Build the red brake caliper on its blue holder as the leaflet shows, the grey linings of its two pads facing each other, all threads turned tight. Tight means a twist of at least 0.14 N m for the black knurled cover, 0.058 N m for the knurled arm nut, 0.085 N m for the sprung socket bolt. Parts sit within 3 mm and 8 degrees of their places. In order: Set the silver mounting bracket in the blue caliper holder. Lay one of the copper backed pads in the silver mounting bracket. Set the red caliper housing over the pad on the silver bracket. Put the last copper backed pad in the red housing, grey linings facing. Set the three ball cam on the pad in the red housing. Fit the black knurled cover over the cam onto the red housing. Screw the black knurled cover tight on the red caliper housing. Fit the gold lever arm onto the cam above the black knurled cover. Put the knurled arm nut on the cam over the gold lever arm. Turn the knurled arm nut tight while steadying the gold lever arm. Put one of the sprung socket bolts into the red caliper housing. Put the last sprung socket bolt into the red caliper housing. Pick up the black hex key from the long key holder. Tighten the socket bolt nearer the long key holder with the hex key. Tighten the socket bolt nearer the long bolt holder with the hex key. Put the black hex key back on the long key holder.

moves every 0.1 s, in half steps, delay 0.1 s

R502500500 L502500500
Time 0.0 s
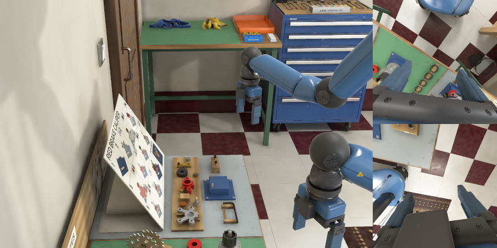C528 R557686611500600500458500591094e612635553 L570672433500600500541500409094e647639424

R502496500 L502496500
R502484500e492482499 L504484501e490480498
R502476500e494472499 L504476501e492470499
R502482500e494474499 L504482501e490472498
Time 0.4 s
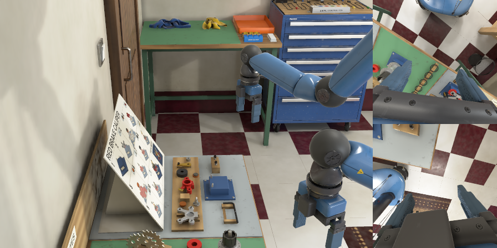C528 R557684611500600500458500591094e612634553 L570670433500600500541500409094e647637424

L504494501
hold
hold
hold
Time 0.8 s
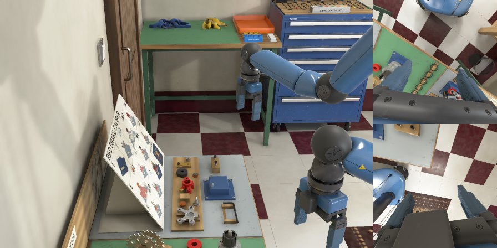C528 R557682611500600500458500591094e612631553 L570668433500600500541500409094e647635424

hold
B501499499
B503493495
B507483489
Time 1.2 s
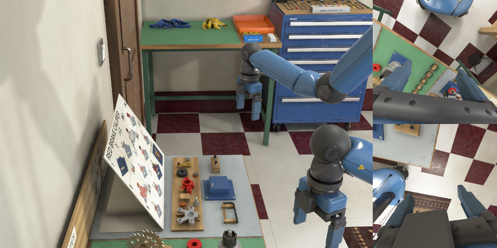C528 R557682612500600500459500591094e612631553 L570668433500600500541500409094e647635425

B511473482
B515465476
B518457471
B520450466
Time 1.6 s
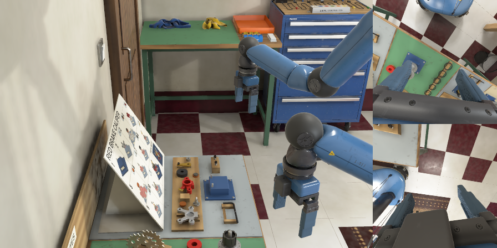C528 R556682628500600501464500593094e608631565 L558668449500600500536500407094e636635434

B521445463
B523442460
B522440459
B523439458
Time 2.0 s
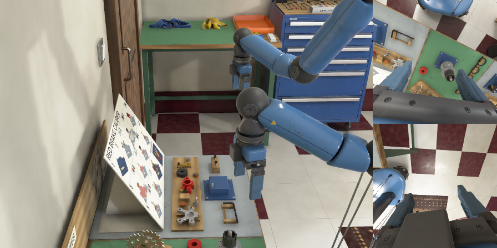C528 R556682663500600500476500597094e600631591 L537668485500600500524500403094e612634459

B523440459
R494502499 B524443461
B522447464
B519453467
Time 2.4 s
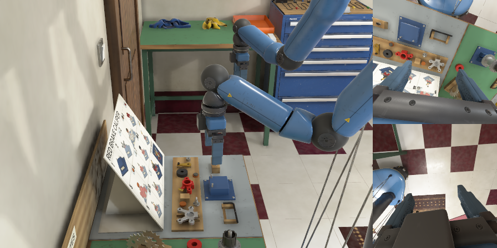C528 R559683698501600500488500599094e595631622 L518669524501600500512500401094e590634489

B516460472
B513468478
B509477484
B506486490
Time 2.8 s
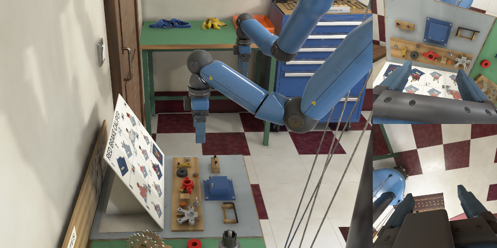C528 R566683721500600500496500600094e593631644 L510668550500600499504499400094e577634511

hold
hold
hold
hold
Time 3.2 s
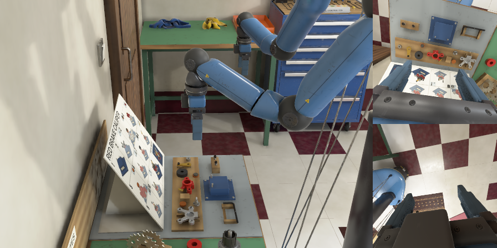C528 R566683723500600500497500600094e594631648 L509669553500600500503500400094e575634516

hold
hold
hold
hold
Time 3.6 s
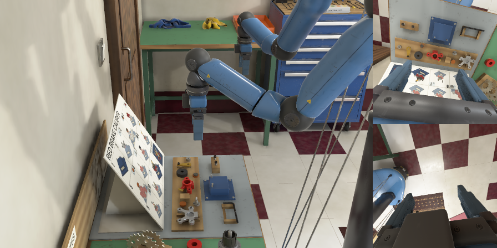C528 R567683723500600500497500600094e594631647 L509668553500600500503500400094e575634515

hold
hold
L498522473500474500462
L494546450500448500500
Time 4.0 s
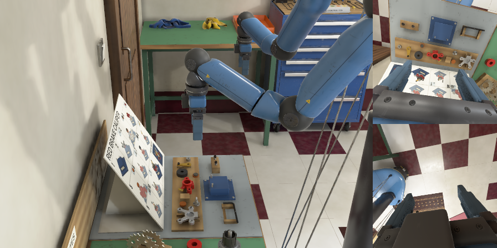C528 R566682722500600500497500600094e594631648 L509669552500600500505500400094e575634516

L492560438500434500500
L491566432500428500500
L492568430500424500500
L492568428500424502500
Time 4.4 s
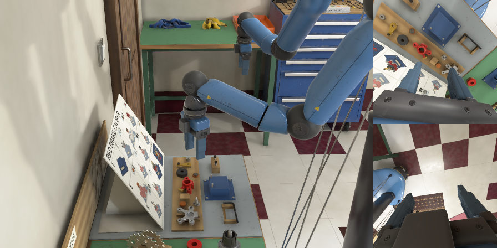C528 R566683723500600500497500600094e594631648 L507683538501600500554500416056e579637509

L492566428500424502500
L492566430500424500500
L491566432500426500500
L491564434500430502500
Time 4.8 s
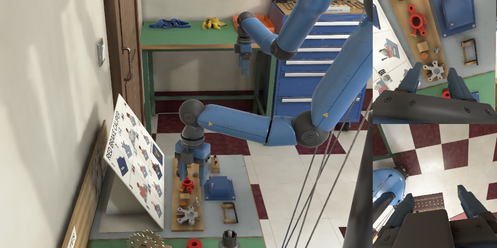C528 R566682722500600500497500600094e594631648 L505698522501600501592500461056e582639503

L493552444500442502500
L495538457500454500500
L498520475498474500500
hold
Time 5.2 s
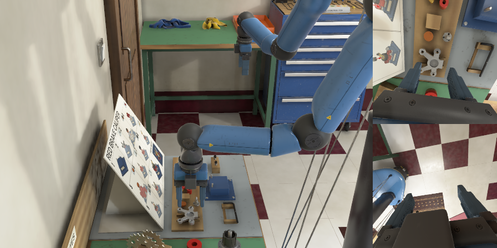C528 R566683722500600500497500600094e594631648 L504708511500600501600500498056e582639499

hold
hold
hold
L500500500
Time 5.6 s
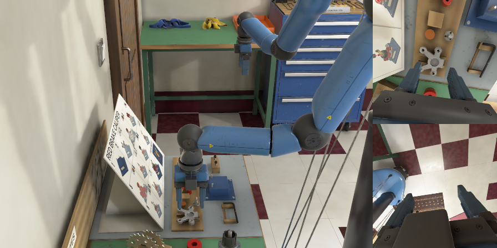C528 R566683723500600500497500600094e594631648 L504709511500600500600500502056e582639499

L500510500
L500526502
L497536504
L497536504
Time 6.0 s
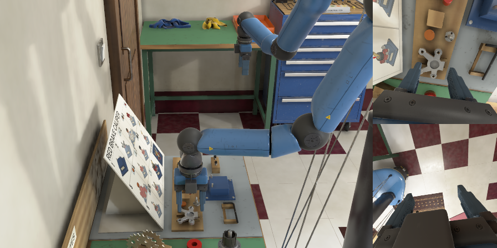C528 R566682722500600500497500600094e594631648 L504713511500600500600500502056e581639499

L498528502502500502500
L500520500
L502512500500500500500
hold
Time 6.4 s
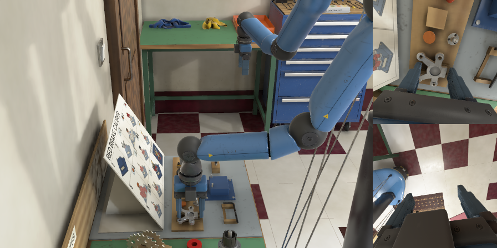C528 R566683723500600500497500600094e594631648 L503719511500600500600500502056e580639499

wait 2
L500500500500500500460
L500500500500500500460
L500498500500500500460
L500498500500500500460
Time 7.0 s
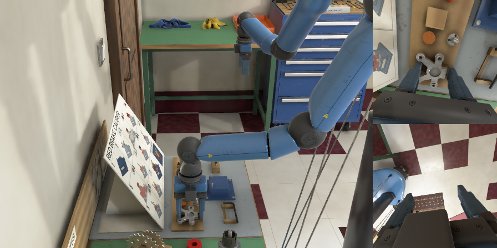C528 R566683723500600500497500600094e594631648 L503719511500600500600500502051e579638499

L500500500500500500490
L500500500500500500490
L500498500500500500490
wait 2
L500500498
hold
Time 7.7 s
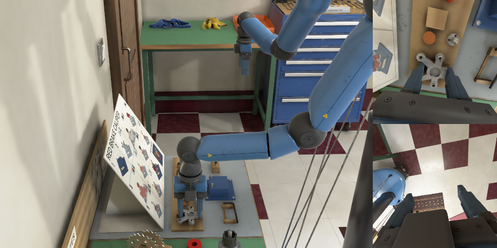C528 R566683722500600500497500600094e594631648 L503719511500600500600500502045e579638499

hold
hold
L500468500
L503440505
L516440523
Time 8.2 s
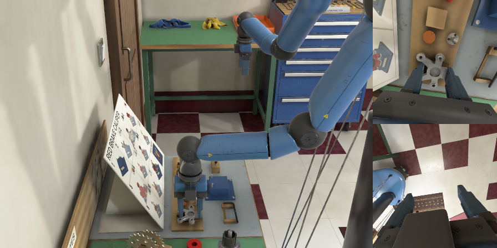C528 R566683722500600500497500600094e594631648 L503716511500600500600500502045e580639499

L531454544
L546478563
L554496576
L557502583
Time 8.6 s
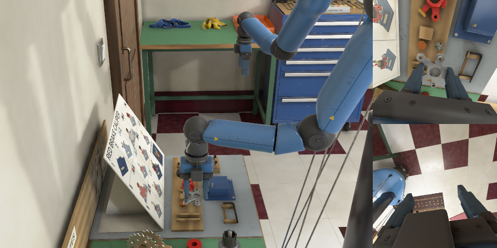C528 R566682722500600500497500600094e594631648 L509706520500600500600500502045e587641501

L557502583
L557504581
L556504578
L546502567
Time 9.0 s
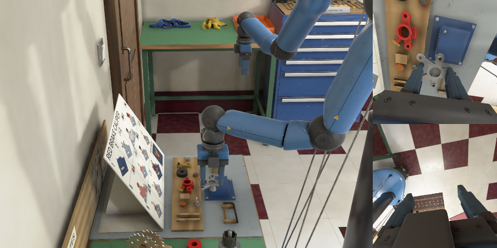C528 R566683723500600500497500600094e594631648 L522707538500600499600500502045e594643504

L534500548
L518500527
hold
L500500500
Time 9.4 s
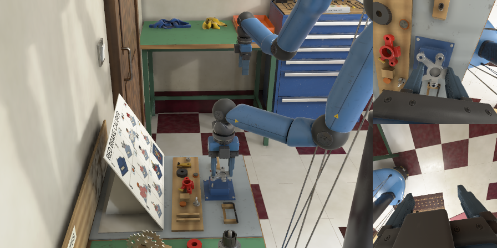C528 R566683723500600500497500600094e594631648 L530707550500600500600500502045e596643505

hold
L500500498
L498508498
L499516496500498500500
